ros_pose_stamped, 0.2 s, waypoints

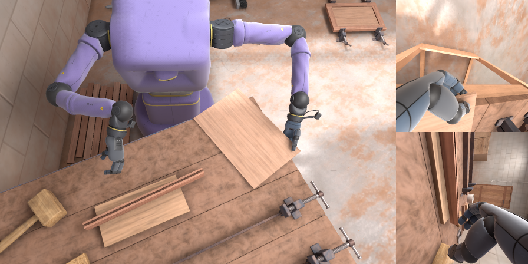R 694 -184 134, 31 -70 -65, 91 41 -1, 45, tips 17 10 105, 26 70 106, 7 70 106. L 604 532 3, 97 -24 -4, 4 0 100, 0, tips 18 -31 104, 26 -46 105, 7 -46 105. Camera 1033 121 1079, -43 2 -90, 3 100 1
right_pose: {position: {x: 0.6941, y: -0.1838, z: 0.1342}, orientation: {x: 0.489, y: 0.764, z: -0.232, w: 0.350}}
right_gripper: {position: 0.0448}
right_thumb: {thumb_x: 0.0171, thumb_y: 0.0101, thumb_z: 0.1055}
right_index: {index_x: 0.0263, index_y: 0.0705, index_z: 0.1063}
right_middle: {middle_x: 0.0072, middle_y: 0.0705, middle_z: 0.1063}
left_pose: {position: {x: 0.6042, y: 0.5319, z: 0.0027}, orientation: {x: 0.567, y: 0.446, z: 0.424, w: 0.548}}
left_gripper: {position: 0.0000}
left_thumb: {thumb_x: 0.0175, thumb_y: -0.0307, thumb_z: 0.1036}
left_index: {index_x: 0.0263, index_y: -0.0461, index_z: 0.1052}
left_middle: {middle_x: 0.0072, middle_y: -0.0461, middle_z: 0.1052}

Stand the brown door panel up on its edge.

right_pose: {position: {x: 0.6941, y: -0.1836, z: 0.1341}, orientation: {x: 0.489, y: 0.764, z: -0.233, w: 0.350}}
right_gripper: {position: 0.0450}
right_thumb: {thumb_x: 0.0172, thumb_y: 0.0101, thumb_z: 0.1055}
right_index: {index_x: 0.0263, index_y: 0.0710, index_z: 0.1062}
left_pose: {position: {x: 0.6044, y: 0.5318, z: 0.0064}, orientation: {x: 0.573, y: 0.446, z: 0.423, w: 0.541}}
left_thumb: {thumb_x: 0.0205, thumb_y: -0.0551, thumb_z: 0.0917}
left_index: {index_x: 0.0263, index_y: -0.0271, index_z: 0.0932}
left_middle: {middle_x: 0.0072, middle_y: -0.0351, middle_z: 0.1002}
